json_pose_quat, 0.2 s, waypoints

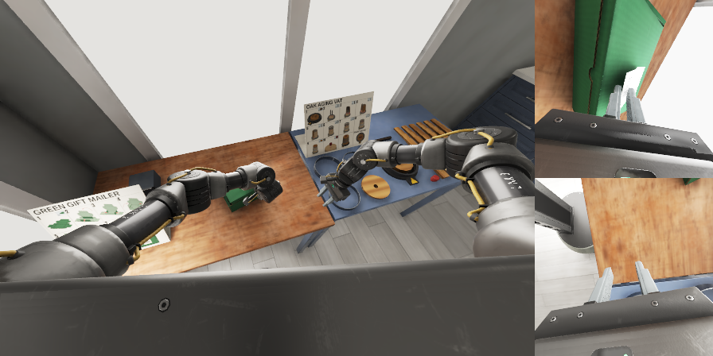R 465 -267 122, -11 32 -94, 95 31 0, 40. L 567 50 118, 60 37 -71, 60 37 71, 11. Base. Camera 121 -3 850, 54 -3 -84, -5 -100 0
{"right": {"position": [0.465, -0.267, 0.122], "rotation": [0.139, -0.580, -0.797, -0.100], "gripper": 0.040}, "left": {"position": [0.567, 0.050, 0.118], "rotation": [0.186, 0.449, 0.807, 0.335], "gripper": 0.011}, "base": [0.000, 0.000, 0.000]}

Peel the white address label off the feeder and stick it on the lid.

{"left": {"position": [0.566, 0.049, 0.120], "rotation": [0.186, 0.448, 0.807, 0.337], "gripper": 0.012}}
